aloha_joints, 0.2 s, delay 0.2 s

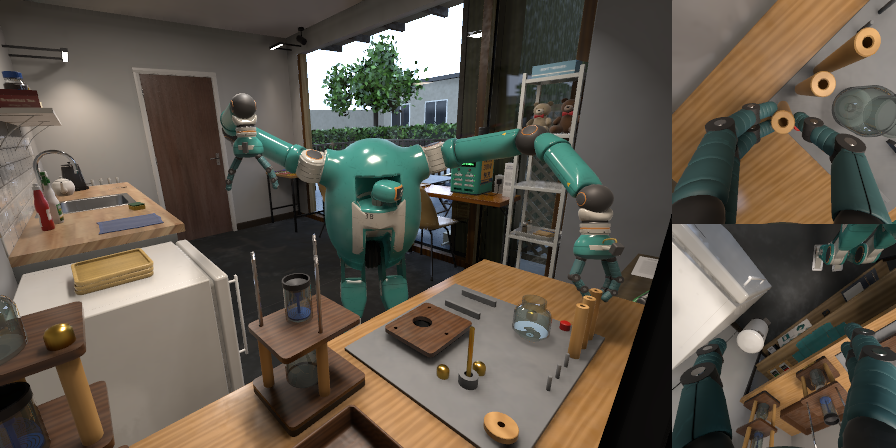R joints 75 127 -43 123 126 -99 -65, 249 -421 1157, 0 -1 -100, 0 100 -1, 126, tips 0 -75 146, 12 74 147, -12 74 147. L joints 101 72 -120 69 -57 44 -97, 586 457 895, 28 -5 -96, -18 -98 0, 17, tips 0 18 146, 12 -15 147, -12 -16 147. Torso joints 476. Base. Camera 1279 -196 1315, -96 3 -28, 5 100 -5
[1.763, 1.262, -2.098, 1.207, -0.991, 0.776, -1.692, 0.13, 0.000, 0.018, 0.146, 0.012, -0.015, 0.147, -0.012, -0.016, 0.147, 1.314, 2.218, -0.748, 2.139, 2.200, -1.727, -1.131, 1.00, 0.000, -0.075, 0.146, 0.012, 0.074, 0.147, -0.012, 0.074, 0.147, 0.476, 0.000, 0.000, 0.000]

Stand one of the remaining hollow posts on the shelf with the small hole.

[1.798, 1.282, -2.095, 1.221, -1.001, 0.811, -1.683, 0.01, 0.000, 0.009, 0.143, 0.012, -0.008, 0.145, -0.012, -0.011, 0.145, 1.314, 2.220, -0.749, 2.139, 2.201, -1.726, -1.132, 1.00, 0.000, -0.075, 0.146, 0.012, 0.074, 0.147, -0.012, 0.074, 0.147, 0.476, 0.000, 0.000, 0.000]
